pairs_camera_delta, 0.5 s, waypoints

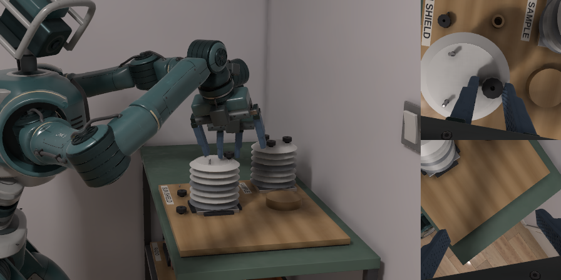R 48 11 1314, 26 81 52, 95 -13 -27, 110. L 45 30 1563, -3 87 49, 99 -4 12, 31. Base. Camera 582, 0 -97 -25

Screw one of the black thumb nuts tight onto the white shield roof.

R: position x=+0 y=+0 z=+1 rotation rx=-0.1 ry=+0.0 rz=-0.1 | L: position x=+0 y=+0 z=+5 rotation rx=-13.4 ry=-18.6 rz=-8.8 grip=+3 | base forward=+0 left=+0 turn_left=+0.0
